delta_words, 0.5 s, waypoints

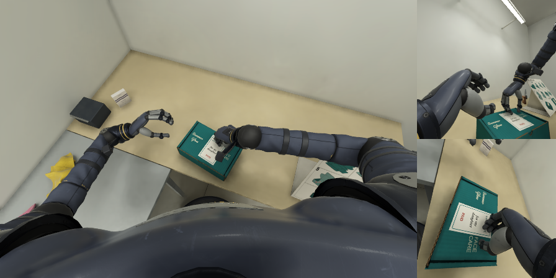R 63 662 273, 9 99 -9, -61 13 78, 25, tips 15 26 124, 21 66 125, 4 67 125, -13 68 122, -28 70 110. L -150 561 303, 94 33 -11, -34 77 -55, 41, tips 15 -19 124, 21 -75 125, 4 -75 125, -12 -76 122, -27 -77 109. Base. Head -7 65. Camera 763, 0 91 42, 100 0 0

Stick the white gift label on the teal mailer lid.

R right 10 up 16 near 2 tipnear 1 open 45t500482501i499531499m499528500r500518500l501515500 L down 1 away 1 tipaway 0 open 1t500500500i500500500m500500500r500500500l500500500 B500500499
